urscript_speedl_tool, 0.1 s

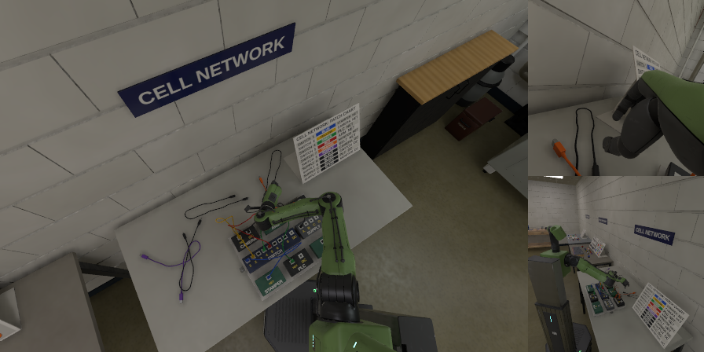R 56 1138 468, -1 81 59, 49 -51 71, 16, tips 15 25 124, 15 68 125, 7 44 74, -10 40 66. Base. Camera 2116, 2 91 42, 100 -2 0

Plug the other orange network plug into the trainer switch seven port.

speedl(in_tool([0.047, 0.005, 0.047, 0.05, 0.09, 0.40]), a=5)
rq_move(213)
set_thumb([0.000, 0.000, 0.000])
set_index([0.000, 0.000, 0.000])
set_middle([0.000, 0.000, 0.000])
set_ring([0.000, 0.000, 0.000])
set_base([0.000, 0.000, 0.00])
